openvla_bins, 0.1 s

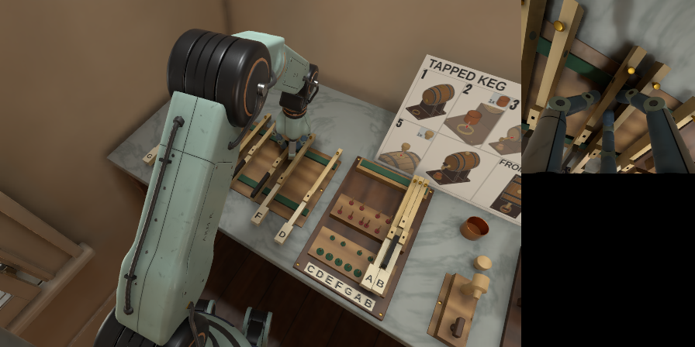R 86 -72 906, 2 55 83, 84 44 -31, 27, tips 0 -22 147, 18 10 146, -18 11 146. Base. Camera 743, -2 -55 -84

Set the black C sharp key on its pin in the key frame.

128 128 128 128 128 128 46 128 130 128 127 127 128 130 127 128 128 128 128
